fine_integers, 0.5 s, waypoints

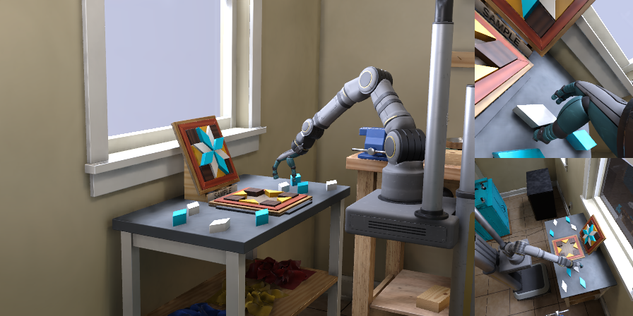R 555 -214 50, 1 0 -100, 99 -12 1, 64, tips 13 1 105, 18 77 105, 3 78 105. Base. Camera -437 1891 527, 49 -86 -17, -87 -49 1
55475,-21433,4989,23495,20766,23,6383,1300,106,10460,1814,7724,10548,348,7774,10536,0,0,0

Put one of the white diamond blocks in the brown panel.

55428,-21345,2783,23366,20904,21,5085,1314,728,10461,1809,7144,10546,353,7207,10538,-6,-1,1
